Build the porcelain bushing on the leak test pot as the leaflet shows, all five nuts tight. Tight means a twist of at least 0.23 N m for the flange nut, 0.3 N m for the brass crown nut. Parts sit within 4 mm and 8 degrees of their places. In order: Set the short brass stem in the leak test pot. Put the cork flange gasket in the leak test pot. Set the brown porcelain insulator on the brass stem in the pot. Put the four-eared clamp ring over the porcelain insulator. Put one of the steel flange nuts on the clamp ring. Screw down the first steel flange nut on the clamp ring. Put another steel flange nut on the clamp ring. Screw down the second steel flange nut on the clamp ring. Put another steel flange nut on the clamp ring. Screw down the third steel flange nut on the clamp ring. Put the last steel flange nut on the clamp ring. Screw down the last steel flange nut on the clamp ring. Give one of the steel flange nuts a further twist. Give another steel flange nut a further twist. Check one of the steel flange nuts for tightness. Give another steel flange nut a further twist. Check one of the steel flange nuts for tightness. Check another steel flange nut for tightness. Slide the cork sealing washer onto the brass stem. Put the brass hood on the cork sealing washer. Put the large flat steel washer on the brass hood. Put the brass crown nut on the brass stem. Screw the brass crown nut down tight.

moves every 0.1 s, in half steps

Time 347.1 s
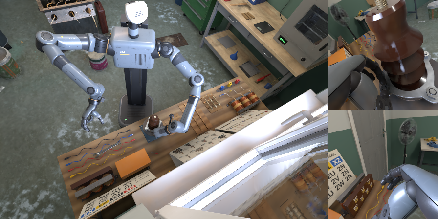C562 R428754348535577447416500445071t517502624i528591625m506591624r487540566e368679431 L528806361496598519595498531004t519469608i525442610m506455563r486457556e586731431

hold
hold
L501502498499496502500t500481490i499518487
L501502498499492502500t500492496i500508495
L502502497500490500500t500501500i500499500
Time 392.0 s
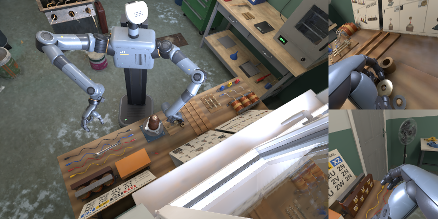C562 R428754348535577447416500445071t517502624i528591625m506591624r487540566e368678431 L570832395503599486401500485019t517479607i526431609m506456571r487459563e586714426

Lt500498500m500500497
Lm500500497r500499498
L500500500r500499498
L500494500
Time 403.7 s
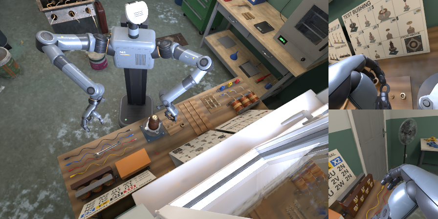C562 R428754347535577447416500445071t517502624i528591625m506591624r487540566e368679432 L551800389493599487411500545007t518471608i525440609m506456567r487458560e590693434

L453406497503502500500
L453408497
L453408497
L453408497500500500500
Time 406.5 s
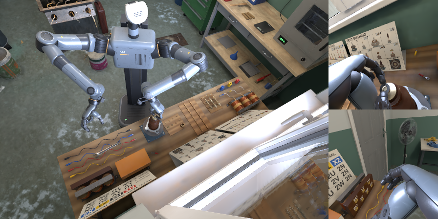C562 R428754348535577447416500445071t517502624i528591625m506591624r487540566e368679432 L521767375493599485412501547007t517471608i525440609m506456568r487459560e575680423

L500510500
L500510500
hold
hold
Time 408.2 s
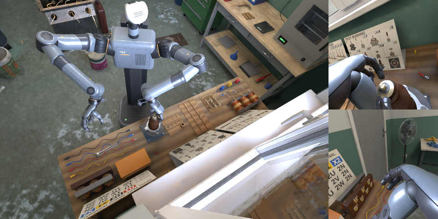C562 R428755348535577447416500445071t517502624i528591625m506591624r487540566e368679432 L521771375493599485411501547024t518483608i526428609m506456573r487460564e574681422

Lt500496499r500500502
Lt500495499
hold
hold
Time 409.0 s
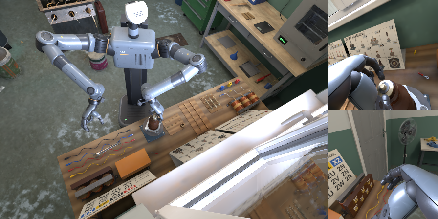C562 R428754348535577447416500445071t517502624i528591625m506591624r487540566e368679432 L521770376493599485412501547019t518478608i526430609m506456574r487460566e574681422

L507472507t500500499i500502500
L517478529501502498500t500498499e516480526
L527500548501506498500m500500497r500500498
L536536547500508500500t500497500i500502500m500500501r500500501
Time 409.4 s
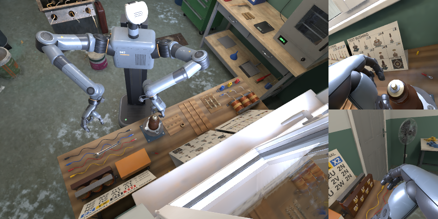C562 R428755347535577447416500445071t517502624i528591625m506591624r487540566e368679432 L525767381494599484413502548016t518476607i526431608m506456574r487460566e578678427

L544570535502508501500t500499500m500501500r500499500
L547586520503508500500m500500502r500500501
L545590509503508500500i500501500
L544590504502510501500t500498500i500503500m500500498r500500498
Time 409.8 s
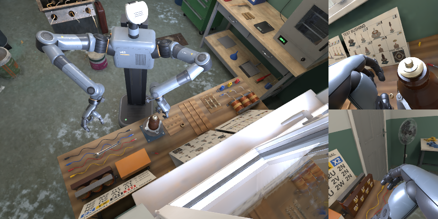C562 R428754347535577447416500445071t517502624i528591625m506591624r487540566e368679432 L534784386493599486416501554014t518475607i526433608m506456575r487460566e584685429

L544590504500510500500t500500501i500501500m500500501r500500501
L544590504500508500500t500497500i500502500m500500499r500500499e504536491
L545590502500508500500t499500500i500499500m500500501r500500501
L544590499500508500500
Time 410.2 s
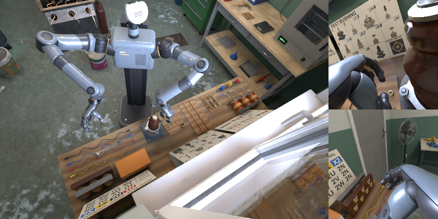C562 R428754348535577447416500445071t517502624i528591625m506591624r487540566e368679432 L544804387492599487420501560011t518473607i526435608m506456574r487460566e585694428

L542588500500508500500t500501500m500500501r500500501
L536580498500506500500
L528568495
L517552490500502500500
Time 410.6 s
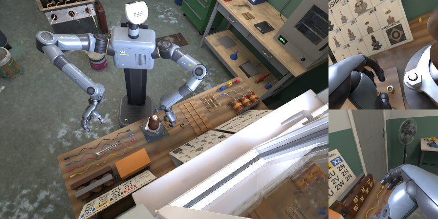C562 R428754348535577447416500445071t517502624i528591625m506591624r487540566e368679432 L552822386491599488422500563013t517474607i526434609m506456575r487460567e585704425

L510536490
L505520493
hold
hold
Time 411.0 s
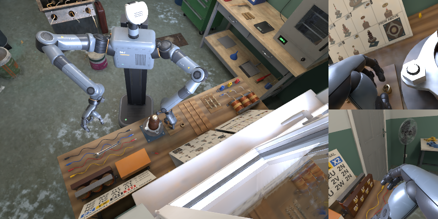C562 R428754347535577447416500445071t517502624i528591625m506591624r487540566e368679432 L553827385491599488423500564013t517474607i526434609m506456575r487460567e584707424

hold
hold
L502508497
L506518492
L505522493
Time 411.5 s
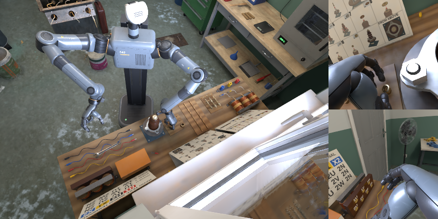C562 R428754348535577447416500445071t517502624i528591625m506591624r487540566e368679432 L554829384491599488423500564013t517474607i526434609m506456575r487460567e584709424

L501518498
L499510502
hold
hold
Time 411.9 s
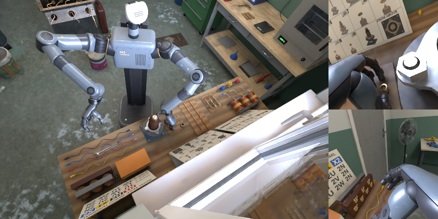C562 R428754348535577447416500445071t517502624i528591625m506591624r487540566e368679432 L554831383491599488423500564013t517474607i526434609m506456575r487460567e583710423

Lt500498500i500502500
Lt500495500i500504500
Li500504500
Li500504500
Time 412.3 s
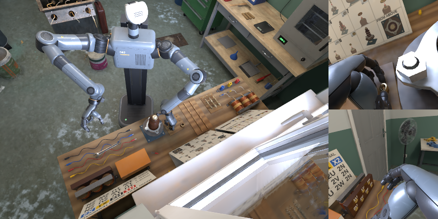C562 R428754348535577447416500445071t517502624i528591625m506591624r487540566e368679432 L554831384491599489423500564007t518470607i525437609m506456575r487460567e583710423

Li499504500
Lt499499500i499504500
Lt500502500i500501500
Lt500499499i500502499m500500498r500500498
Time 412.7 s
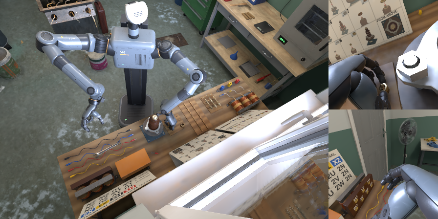C562 R428754348535577447416500445071t517502624i528591625m506591624r487540566e368679432 L554832384491599488423500564006t517470607i525440609m506456575r487460567e583710423

Lt501497498i500503498m500500497r500500497
hold
Lt501495499i500505498m500500497r500500497
Lt500497500i500503499m500500497r500500497
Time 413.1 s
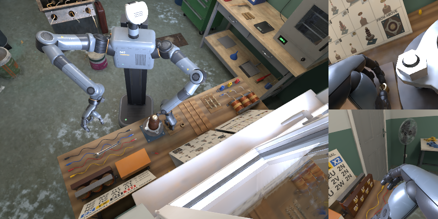C562 R428754348535577447416500445071t517502624i528591625m506591624r487540566e368679432 L554832384491599488423500564004t518469607i525441608m506456571r487460563e583711423

Lt500498500i500502500m500500497
Lm500500497r500500497
L501492498r500499498
L501484498
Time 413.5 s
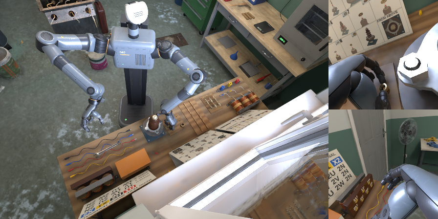C562 R428754347535577447416500445071t517502624i528591625m506591624r487540566e368679432 L554830383491599488423500563005t517469607i525440609m506456568r487459560e583710423

L500472500
L499460502e508468510
L492438501501496498500t501497499i500503498e510456514
L482418502503494500500e509446518
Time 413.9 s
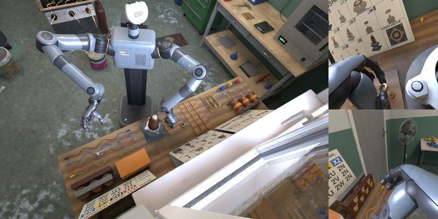C562 R428754347535577447416500445071t517502624i528591625m506591624r487540566e368679432 L553819384492599489422500562005t517469607i525441609m506456568r487459559e585703425

L472408502502492501500i500504498e506442519
L466406503500490500500t501496499m500500499
L463404504500488500500t501495499m500499498r500499499
L462404505500488500500i500505498r500499498
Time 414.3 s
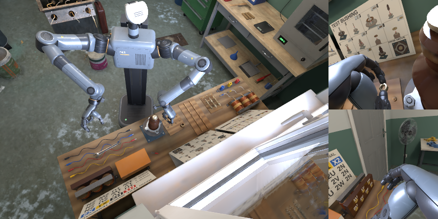C562 R428754347535577447416500445071t517502624i528591625m506591624r487540566e368679431 L545799384492599488417500556004t518469607i525441609m506456566r487458559e586692430

L462404505500490500500t501494498m500499498
L463406504501490498500i500506497m500500498r500499498
L464404502501488498500
L462404503500488500500
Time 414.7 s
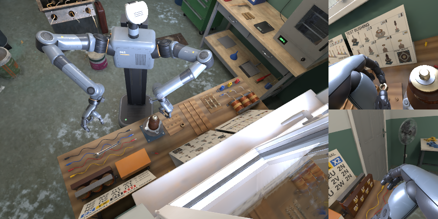C562 R428754348535577447416500445071t517502624i528591625m506591624r487540566e368679431 L538778385493599487413501549004t517469607i525441609m506455564r486457557e586683434

L462404503500490500500m500500499e486460510
L463412501502490501500e481462503
L460442487502492501500
L457476470501496498500
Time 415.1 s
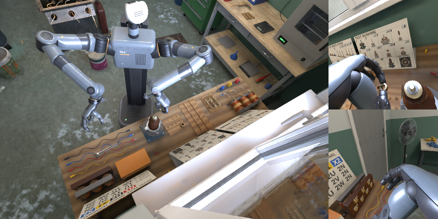C562 R428754348535577446416500445071t517502624i528591625m506591624r487540566e368679432 L529762384494599487410500543004t517469607i525441609m506455563r486457557e582676434

L465502466501498498500
L475512470
L487510484
Lt501496499i500505498
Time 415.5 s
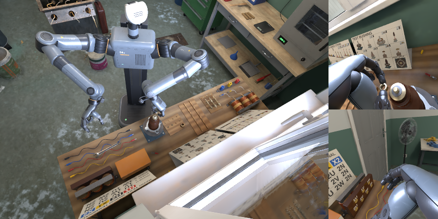C562 R428755347535577447416500445071t517502624i528591625m506591624r487540566e368679432 L524764379495599488409500542004t517469607i525441609m506455563r486457557e576677426

Lt501497499i500504498
L502498501499500502500t501498500m500500502r500501501
Li500503498m500500503r500501502
L497502498
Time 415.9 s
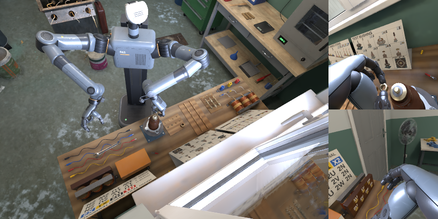C562 R428754348535577447416500445071t517502624i528591625m506591624r487540566e368679432 L525764379494599487409500542005t518469608i525441609m506455566r487458558e577677427

L491504492r500501502
L486506485497500500500
L486510485
L488512486499500502500
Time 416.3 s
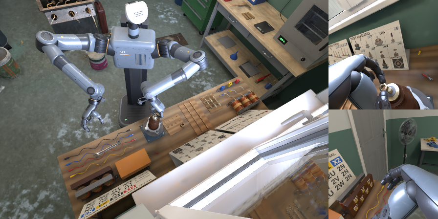C562 R428754348535577447416500445071t517502624i528591625m506591624r487540566e368679432 L522766376494599486409500542005t518470608i525441609m506455566r487459559e574677424

Li500503499m500501501
hold
hold
hold
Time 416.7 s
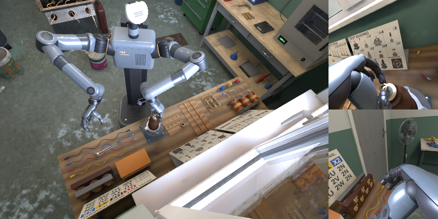C562 R428754348535577447416500445071t517502624i528591625m506591624r487540566e368679432 L521766375493599486409500542005t518469608i525441609m506456567r487459559e573678423

L500500500
L500502500499500502500
L500506500498500506500
L500508500500500507500
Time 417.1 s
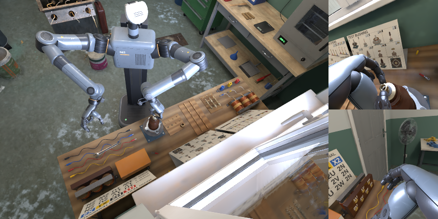C562 R428755347535577447416500445071t517502624i528591625m506591624r487540566e368679432 L521767375490598485409498542005t518469608i525441609m506456567r487459559e574678423

L500510500499500504500
L500510500
L500500500t501496498r500500501
Li500503499
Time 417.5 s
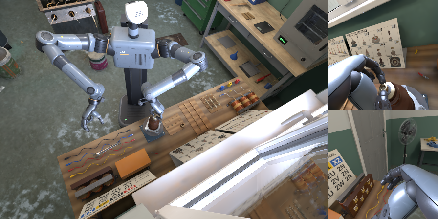C562 R428754348535577447416500445071t517502624i528591625m506591624r487540566e368679432 L521768375489598485409497542004t518469608i525441609m506456567r487459560e575679424

Lr500499500
Lm500499499
Lr500500499
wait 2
L502500501500502500500
L502502501500506500500m500501501
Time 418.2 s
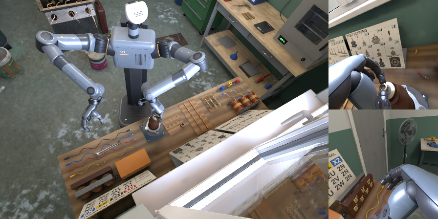C562 R428754347535577447416500445071t517502624i528591625m506591624r487540566e368679432 L521768375489598485410497543005t518469608i525441609m506455566r487458559e575679424

L500502500500516500500r500500501
L501502498500526500500
L503502499500532500500
L502502501502532501500t500497499
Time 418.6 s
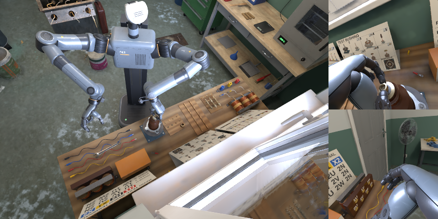C562 R428754348535577447416500445071t517502624i528591625m506591624r487540566e368679432 L521768375487598487418497558004t518469607i525441609m506456567r487458560e578679427

L500498500502522501500t500496499
L501494498i500504498m500499499r500500499
L500492500t500495498m500499498r500499498
L500494500t500496499i500503499
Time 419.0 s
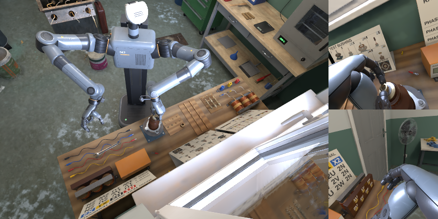C562 R428755347535577447416500445071t517502624i528591625m506591624r487540566e368679432 L521767375486598489425496565005t518470608i525441609m506455566r487458559e581679430

Lt501496498
Lt501495498i500504498
hold
Lt500498499i500502499
Lt500501500i500499500
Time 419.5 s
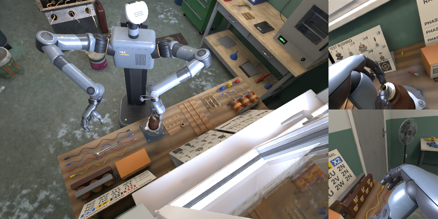C562 R428754347535577447416500445071t517502624i528591625m506591624r487540566e368679432 L521767375486598489424496565006t517470608i525440609m506455565r487457558e581679430

Lt500502500
Lt500502500i500498500
Lt500503500i500497500
Lt500504500i500496500
Lt500502500i500496500m500501503r500501502
Lm500500505r500501505
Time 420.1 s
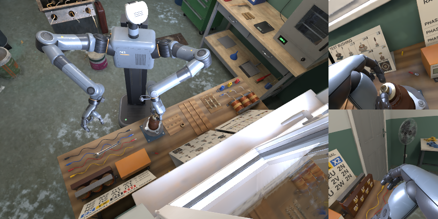C562 R428754348535577447416500445071t517502624i528591625m506591624r487540566e368679432 L521767375486598489424496565012t517474608i526436609m506456566r487458559e581678430

L500500500497498500500m500501507r500501505
L500500500496496499500m500500506r500501505
L499500502496492499500m500500504r500501504
L499500502497492500500m500500502
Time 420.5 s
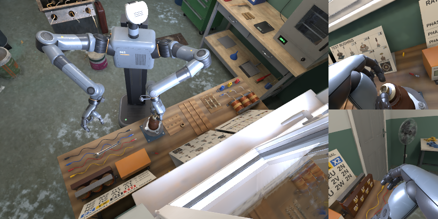C562 R428754348535577447416500445071t517502624i528591625m506591624r487540566e368679432 L521767375486598486422498563012t517473608i526435609m506456573r487459565e580679429

L500500517497494500500m500500501
L500500539m500500501
L499498529
L498498499i500502499
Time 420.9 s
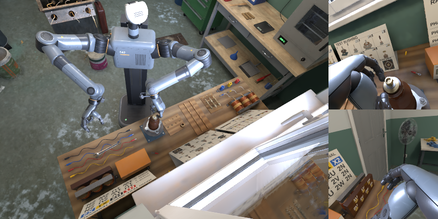C562 R428754347535577447416500445071t517502624i528591625m506591624r487540566e368679431 L521767380486598484421499561012t517473608i526434610m506456575r487460566e581678430

L490500479i500501499
L482502477
L473500483t500499500i500502499
L469500495
